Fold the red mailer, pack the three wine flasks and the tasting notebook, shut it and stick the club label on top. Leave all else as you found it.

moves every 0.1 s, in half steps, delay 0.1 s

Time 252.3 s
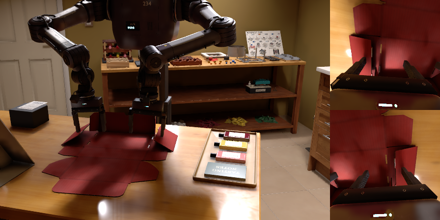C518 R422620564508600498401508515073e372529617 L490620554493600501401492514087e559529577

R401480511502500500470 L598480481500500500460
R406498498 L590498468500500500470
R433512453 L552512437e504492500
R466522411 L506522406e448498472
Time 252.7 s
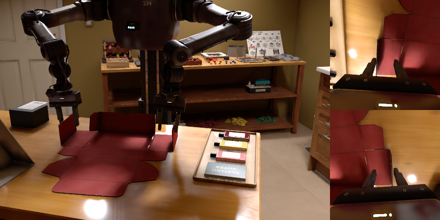C518 R405619560508600499401508515050e366526622 L505619547492600501401492514050e569526582

R501536394 L467534397
R525546401e606516417 L448544412
R526546440498500504500e588512440 L459546451498500498500
R515536479e554514468 L481540489496500496500
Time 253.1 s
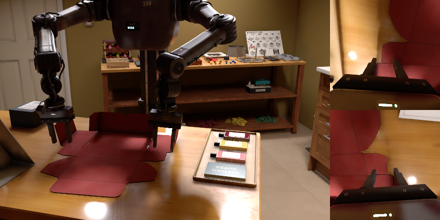C518 R407629540508600500401508515050e384528607 L497629527493600502401493514050e551529575

R510526505498500504500 L493528508
R507516509 L495516508
R508508503 L492508505
R514504499 L486504503
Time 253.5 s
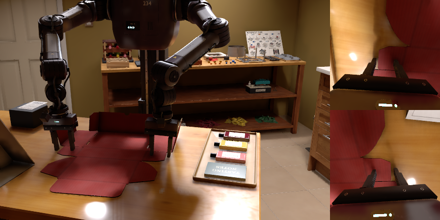C518 R409633540506600499401506515050e388530605 L496633528495600500401495514050e547532575

R518502497 L480502505
R518502497 L478502504
hold
R514500501 L486500505
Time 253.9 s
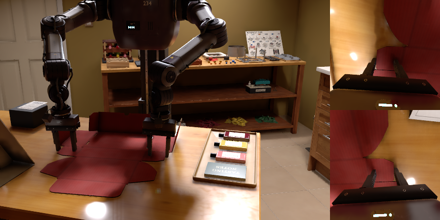C518 R410633539505600499401505515051e390531605 L494633528496600501401496514050e545532574

R514496501 L486498505
R512492501 L486492505
R514484501 L486484505
R518474501 L484474505
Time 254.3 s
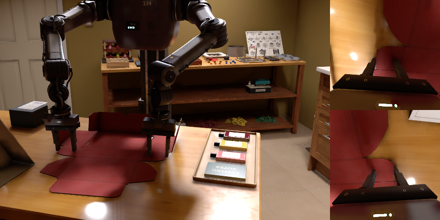C518 R410631539504600499401504515052e389530605 L494631528496600501401496514051e546531574

R524464502 L478464506
R528460502498498494500 L473460508
R526474502 L475472508502502506500
hold
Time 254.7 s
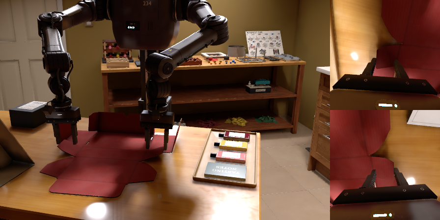C518 R412625539505600499401505515052e387527605 L492625528496600500401496514051e546529574

hold
hold
R528486500500500494500 L471486508
R542470497500502494500 L459470509502502506500
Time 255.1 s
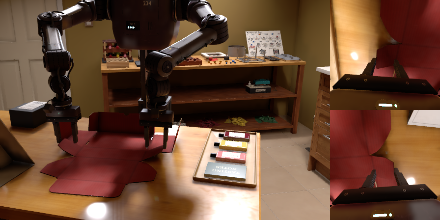C518 R414622539504600499401504516052e387526605 L491623528497600501401497514052e546528573

R556466496 L445464512501504508500
R565474494499500490500 L435472514501502510500
R571486493497498480500 L427484515503502520500
R575500493496498472500 L423498515504502530500e500514502
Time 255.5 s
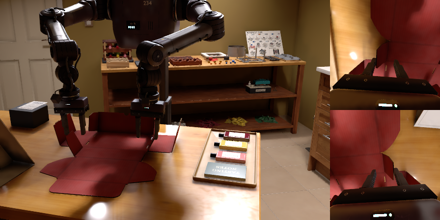C518 R424615537509600498402509516051e390523603 L481615530491600501401491515051e542526572

R573518493496500466500 L425518515506502534500e504524504
R565534492496500464500 L433536513508502535500
R550550495496500466500 L449550511508500533500
R540552497496500470500 L461552507506500530500
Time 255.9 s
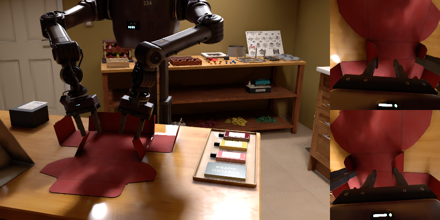C518 R437620535532595495407533515050e390531604 L466620532469595506406468514050e542532574

R522538502495500482500 L481540507501500520500
R497536510 L507536509
R479506507501500510500e521490485 L520506495497500492500
R470474502504500522500 L527474484496500478500
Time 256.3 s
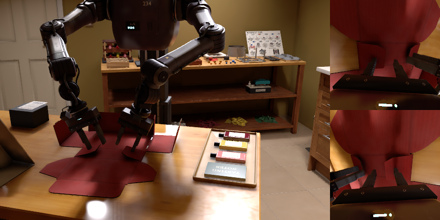C518 R438626535537593494408537515050e390534605 L466626532463593506408463515050e543536575

R460466499504500530500 L535466480496500470500
R451480507506500532500 L545478487496500466500
R449492509506500532500 L549492491494500468500
R451502509506500528476 L550502501494500472500
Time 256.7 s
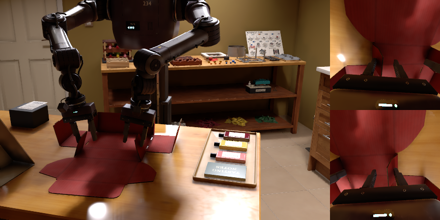C518 R428622535514599498402514516050e393527602 L475622528486599502402486515050e538529573

R460508499510500523500 L540504553496500476500e508492499
R470510492515500517500e615502466 L517504603497500482540e528498500
R478510496515500509500e634516473 L470510614499500490540
R487492491508500503500e627526487 L427518599500500496540
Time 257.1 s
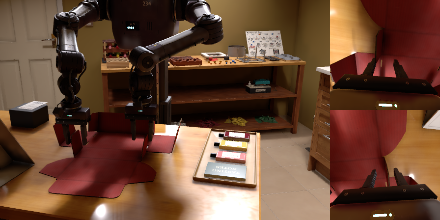C518 R421624533501600509401500516032e412528597 L475624547500600500401500516062e540529573

R496486494e582520498 L417532576500500500540
R496488498498500500500e530508500 L434544558500500500539
Re504504500 L461538535
L487528517
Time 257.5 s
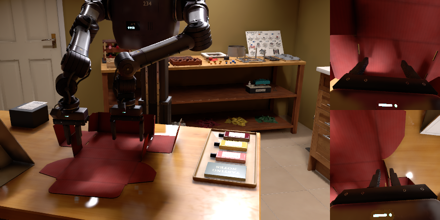C518 R420623530502600509401500516026e422530596 L463632557501600500401501516108e529535574

L500526504
L504526502
L504528502
L504530502
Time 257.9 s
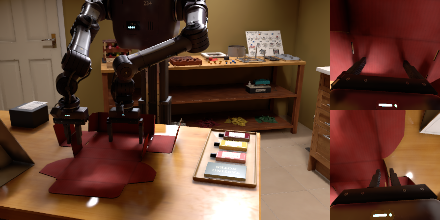C518 R421622532502600509401500516026e422530597 L463633557500600499401500516108e528536575

hold
hold
hold
hold
R502498500
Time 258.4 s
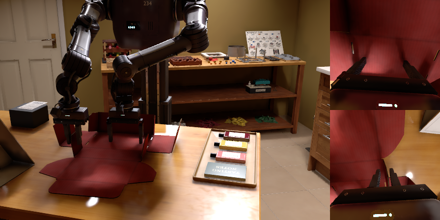C518 R420623532502600509401500516026e422530597 L463633557500600500401500516108e528536575

R506498500500500500496
hold
hold
hold
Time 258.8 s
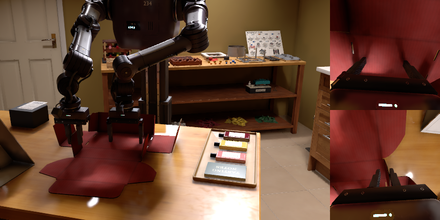C518 R421622531501600509401500516026e423530597 L463633557500600500401500516108e528536575

hold
R500500500500500500496
hold
R498500502500500500496
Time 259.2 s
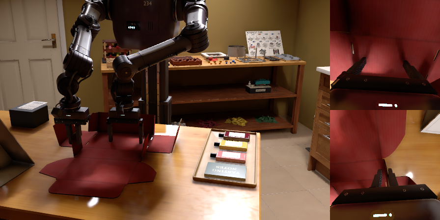C518 R421623531501600509401500516018e423530597 L463633557500600500401500516108e528536574

hold
R498500502500500500496
hold
R500500502500500500497
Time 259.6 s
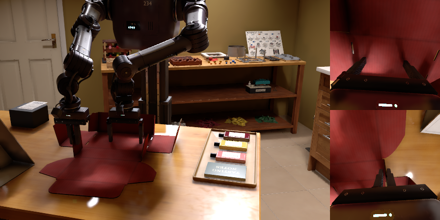C518 R421623531501600509401500516010e423530596 L463633557500600500401500516108e528536574

hold
R500500504500500500497
hold
hold
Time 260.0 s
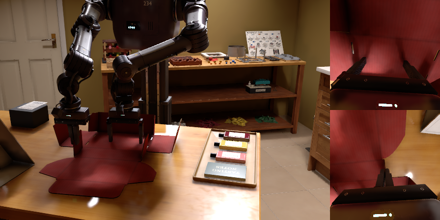C518 R421623531501600508401500516002e423530596 L463633557500600500401500516108e528536574

R500502506e488494499
R499510516
R503500518498500500506e435492506
R502490522496500500500e409492510
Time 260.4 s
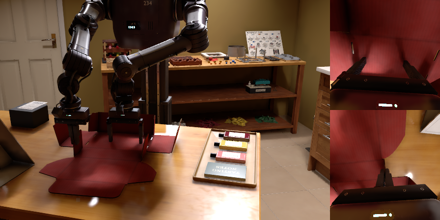C518 R421622531500600507401499516002e415528596 L463633557500600500401500516108e528536575

R504484528494500498500e398492521
R506480536492500497500
R509480545490500501500
R510482555486500503500
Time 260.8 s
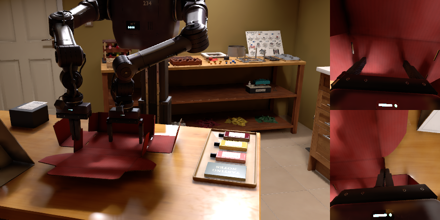C518 R422618537499600496401500516003e392526602 L463633557500600500401500516108e528536574

R512490563484500501500
R511500569484498501500
R513512567484498503500
R514522563484500501500
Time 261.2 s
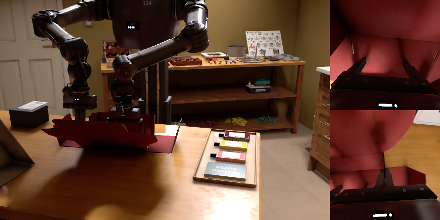C518 R424616547497598481401500517003e376527612 L463633557500600500401500516108e528536574

R512532557488498501500
R509538549490498501500
R507540539496498500500
R506540526 L504528502500500500496
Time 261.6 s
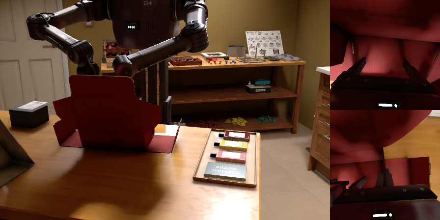C518 R426621558495595468401500517003e370531619 L463633557500600499401500516108e528536575

R503538516 L504510502
R501536508 L504482502
R502530502502500500500 L514436501498506500500
R502520506502500500500 L530388496488516501496e552426479
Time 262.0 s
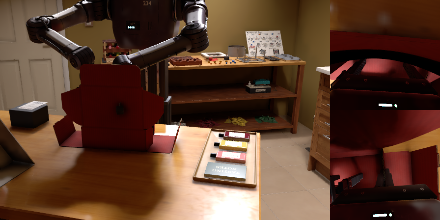C518 R426626560495595469401500516003e370533619 L463627557500600499402500518104e531534574

L560386504480514503500e581420486
L589410512478506502496e606450503
L599452515476502504500e609480520
R502514506 L591494514474500504496e596496527
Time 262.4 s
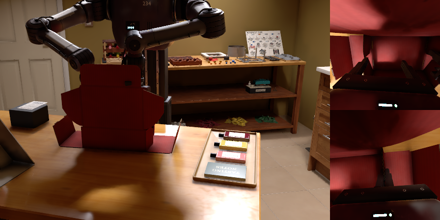C518 R426626560495595469401500516003e370533619 L477608558498599484403502524096e553521574

L561538510476498504500
L528574506480494505496
L508588503488494503500
L502586502494498502496e493540508
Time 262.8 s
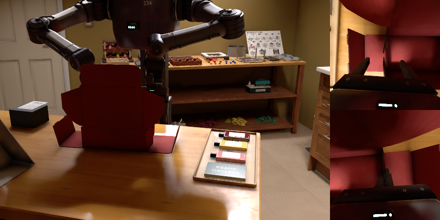C518 R426626560495595469401500516003e370533619 L489618560495594467402502521088e562528578

L498564496498500500500e488526501
L495534484500500500496e486514499
L494514476e490504497
L494510478500500500496
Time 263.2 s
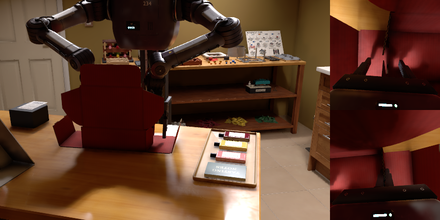C518 R426626560495595469401500516003e370533619 L488630558495594466402502520080e559532578

L492510477500500500500
L489510479500500500496
L493508485
L496504496500500500496
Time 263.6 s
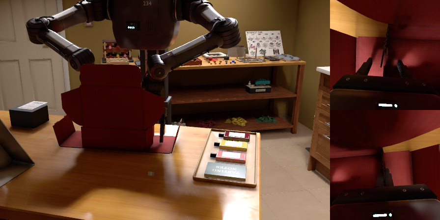C518 R426626560495595469401500516003e370533619 L486631553495594467402502520072e557533578

hold
L500500502498500500496
hold
L500500500500500500496
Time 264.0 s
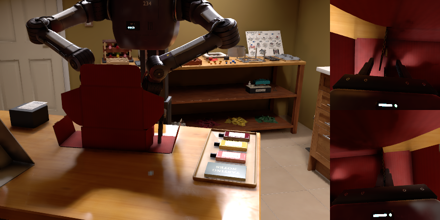C518 R426626560495595469401500516003e370533619 L486632552495594466402503521064e557533578

hold
L500500500500500500496
hold
L502500502498500502496
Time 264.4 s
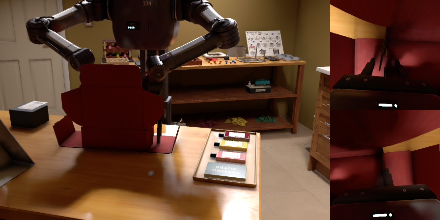C518 R426626560495595469401500516003e370533619 L486632552495594467402502521056e557533578

hold
L502502502500500500496
L500502500
R502514506502500500490 L500502500500500500460
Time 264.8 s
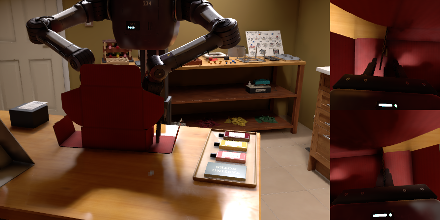C518 R426626560495595469401500516003e370533619 L486632552495594466402502521048e557533578

L500500500500500500460
L500500500500500500466
L500500500
hold
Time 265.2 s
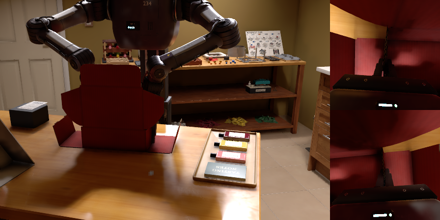C518 R426626560495595469401500517002e370533619 L486632552495594467402502521006e557533578

hold
hold
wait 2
R502514506502498500500
R502514506502498500514 L500502502
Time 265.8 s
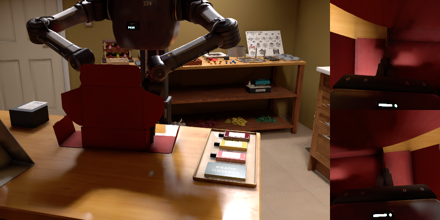C518 R426626560495595469401500517002e370533619 L486632552494594467402501520003e558533578

L500506502
L498512502
L498516502498502498500
R502512506 L498520502
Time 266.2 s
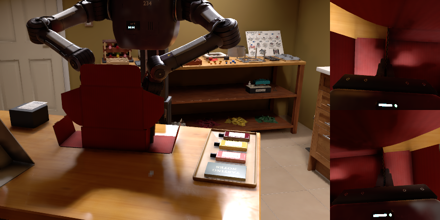C518 R426627561495595469401500516012e371533619 L486632552494594466402501519003e557533578

R498478496
R495438490500500498520 L502520502
R484418499516500497500
R469416516534500494500e497444486
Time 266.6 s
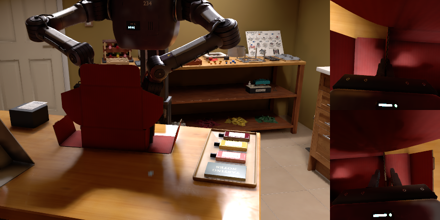C518 R425616560496596474401500516036e369529619 L485632552494594466402501520003e557533578

R434434524532500494500e482428503
R398462525520500497500e459438535
R380486526512500499500e452462555
R380502526508500499500
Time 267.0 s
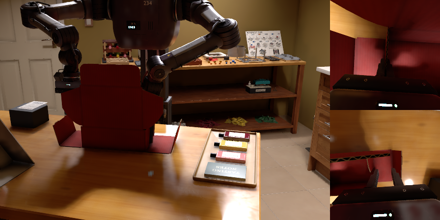C518 R402607566499600492401500516036e362516626 L485632552494594466402501520003e557533578

R392524521
R411548516
R460572505
R512588497
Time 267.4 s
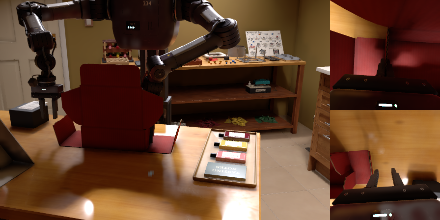C518 R387619568500600493401501516036e357520634 L485632552494594466402501520003e558533578

R528566496
R514524497
R504502498
hold
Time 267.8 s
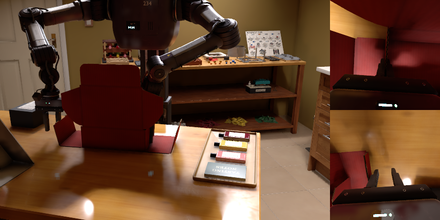C518 R390625568499600493401500516036e359524631 L485632552494594466402501520003e557533578

hold
hold
R508522503500502500500
R516542503500504500500
R518540501
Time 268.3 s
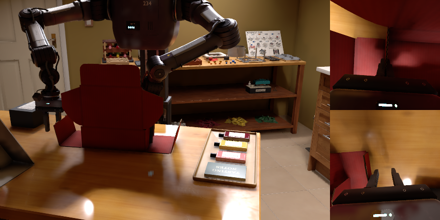C518 R391629568499600493401500517036e360526630 L485632552494594466402501520003e557533578

R518524497
R520512497
R522502496
R516494497
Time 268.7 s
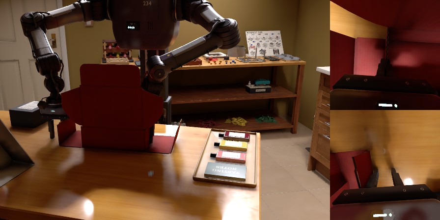C518 R395633568499600493402500518036e362528628 L485632552494594466402501520003e557533578

R508490499
R508482499498500500500
R508472499496500500500
R516460497492500493500
